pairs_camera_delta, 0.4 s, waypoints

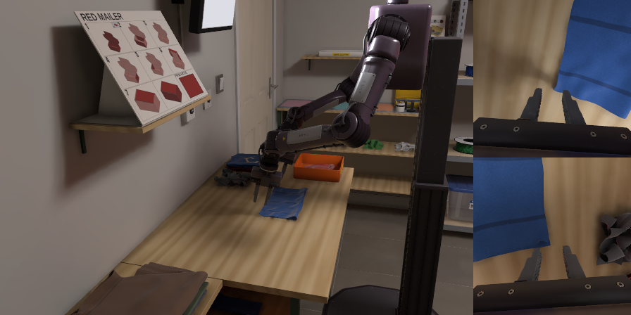R 174 75 1879, -21 90 37, -92 -31 23, 34. L 92 160 1632, -18 91 37, 97 22 -7, 32. Base. Camera 1512, -2 -95 -32

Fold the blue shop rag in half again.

R: position x=+26 y=-21 z=+13 rotation rx=-0.3 ry=+0.8 rz=-1.1 | L: position x=+8 y=-3 z=-7 rotation rx=+0.8 ry=-10.4 rz=-5.4 grip=+4 | base forward=+0 left=+0 turn_left=+0.0
